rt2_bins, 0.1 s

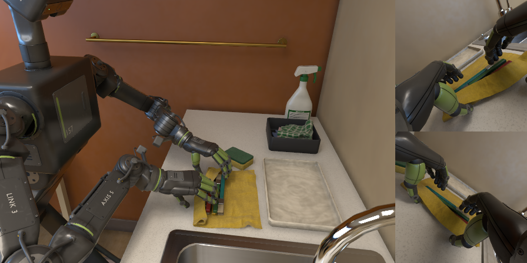R 456 -64 943, 38 22 -90, 89 18 42, 64, tips 15 8 124, 21 86 125, 4 86 125, -13 87 122, -27 89 109. L 488 45 942, 38 -23 -89, -88 19 -43, 64, tips 15 -7 124, 21 -86 126, 4 -86 126, -13 -87 122, -27 -88 110. Base. Camera 538 -699 1483, -12 88 -46, 99 14 0

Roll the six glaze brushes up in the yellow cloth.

0 128 128 128 128 128 128 85 128 128 128 128 128 128 128 128 128 128 128 128 128 128 128 128 127 130 128 128 128 84 128 128 128 128 128 128 128 128 128 128 128 128 128 128 128 128 128 128
